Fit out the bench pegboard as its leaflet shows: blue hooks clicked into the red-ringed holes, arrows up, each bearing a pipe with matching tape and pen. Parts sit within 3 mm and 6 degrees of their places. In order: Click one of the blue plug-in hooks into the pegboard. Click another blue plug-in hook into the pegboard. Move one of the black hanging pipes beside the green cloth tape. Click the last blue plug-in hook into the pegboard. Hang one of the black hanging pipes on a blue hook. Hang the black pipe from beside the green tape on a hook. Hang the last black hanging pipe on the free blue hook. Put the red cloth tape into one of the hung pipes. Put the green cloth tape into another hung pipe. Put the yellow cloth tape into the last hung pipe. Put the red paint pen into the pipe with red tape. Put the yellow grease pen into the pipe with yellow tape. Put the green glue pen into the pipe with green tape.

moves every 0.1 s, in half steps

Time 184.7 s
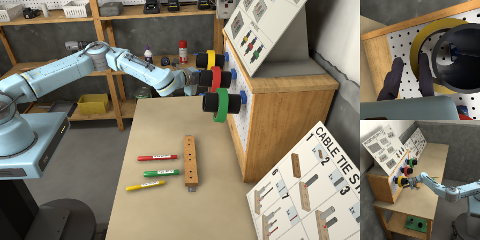C535 R522610493579511560515401499027e414595507

hold
R500500500
R500498500
hold
R500498500
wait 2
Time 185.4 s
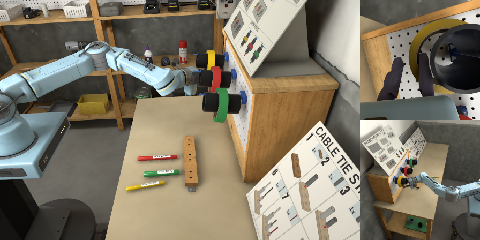C535 R522610493579511560515401499027e414595507

R488498490
R473496479
R458494468
R448496458501502504500
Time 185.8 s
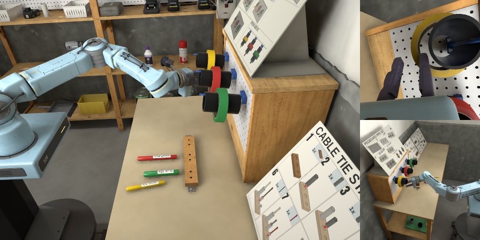C535 R515609488579512560515401499027e413592508

R439504446509506521500
R435514439519512541500
R437522436524520552500e487446495
R439528438525524556500e488452492
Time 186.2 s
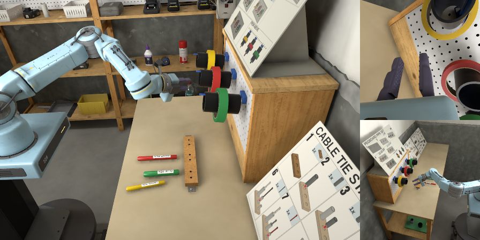C535 R501612475580528554542411483027e410580507

R438532434524526554500e493454487
R435534426524528552500
R433536429521530551500
R433538429521534549500
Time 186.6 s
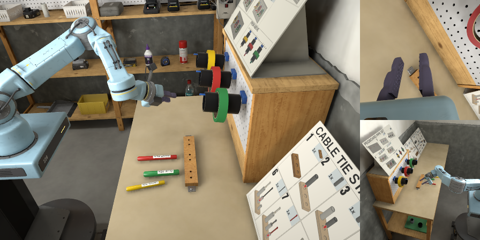C535 R487620460576549544565437458027e409571504

R435538428521538547500
R434540426521540547500
R436540426520542543500e510490481
R436542426517544541500e514498480
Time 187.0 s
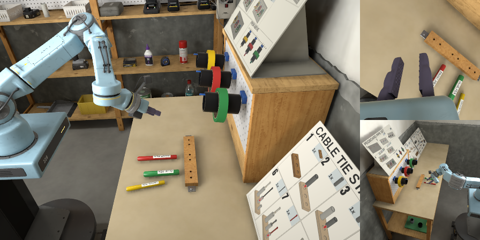C535 R473628445568566531564467430027e410566500

R437544428517548539500e515502482
R439544429516550537500
R442548431515552538500
R446546434512552534500
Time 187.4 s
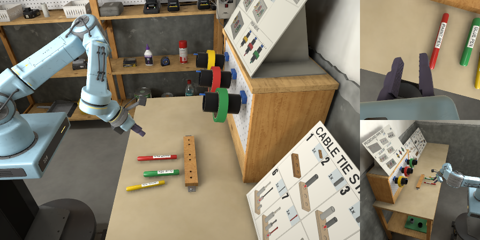C535 R460638430556581517539492408027e414567495

R464532457507536523500
R481518478503520512500
R488516484502516510500
R485522481503522512500e509520502
